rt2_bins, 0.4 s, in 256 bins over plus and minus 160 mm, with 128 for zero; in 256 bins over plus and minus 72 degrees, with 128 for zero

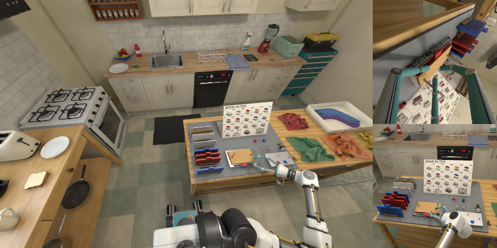R 371 -554 79, 62 65 -44, 30 31 90, 32, tips 0 -23 199, 19 11 199, -19 11 199. Base. Camera 88 -21 992, 60 -6 -79, -11 -99 -1

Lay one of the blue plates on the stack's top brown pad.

0 123 130 160 129 143 125 214 128 130 128 126 127 128 130 126 128 128 128 128
